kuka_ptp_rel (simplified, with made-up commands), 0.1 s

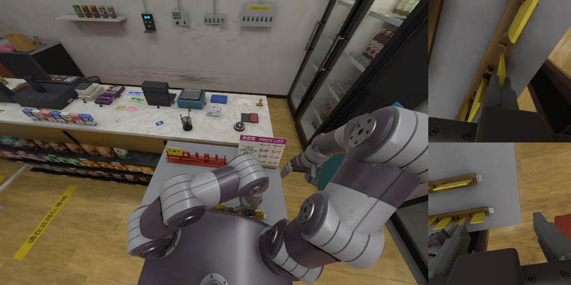R joints 25 11 14 121 0 34 -25, 344 -321 325, 1 0 -100, 0 -100 0, 94. L joints -62 45 33 93 1 9 -13, 228 -128 96, 0 -1 -100, -96 -26 0, 4. Torso joints 979. Base. Camera 18 5 914, 63 7 -78, 11 -99 0

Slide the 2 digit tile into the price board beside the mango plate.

L: PTP_REL {A1 0.03, A2 -3.34, A3 -0.53, A4 2.20, A5 -0.06, A6 1.67, A7 0.03}
L: GRIP(0.0)
